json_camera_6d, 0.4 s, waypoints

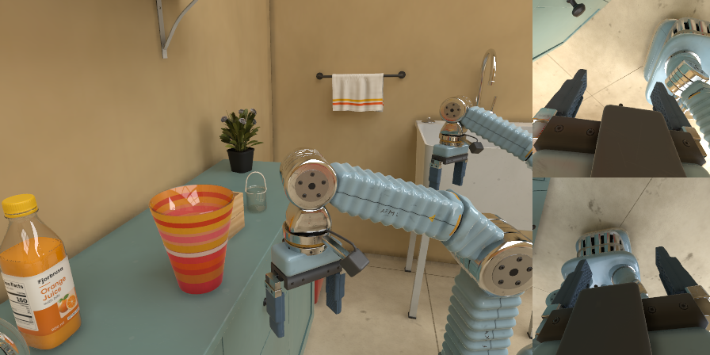R 537 20 1084, 3 95 32, 89 -17 43, 94. L 62 211 563, 3 95 32, 89 -17 43, 94. Camera 418, -3 -95 -32
{"right": {"position": [0.537, 0.020, 1.084], "rotation": [-0.460, -0.268, 0.847, 0.887, -0.171, 0.428], "gripper": 0.094}, "left": {"position": [0.062, 0.211, 0.563], "rotation": [-0.460, -0.268, 0.846, 0.887, -0.172, 0.428], "gripper": 0.094}}

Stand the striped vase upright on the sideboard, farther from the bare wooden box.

{"right": {"position": [0.537, 0.012, 1.081], "rotation": [-0.460, -0.268, 0.847, 0.887, -0.171, 0.428], "gripper": 0.094}, "left": {"position": [0.062, 0.204, 0.561], "rotation": [-0.460, -0.268, 0.846, 0.887, -0.172, 0.428], "gripper": 0.094}}
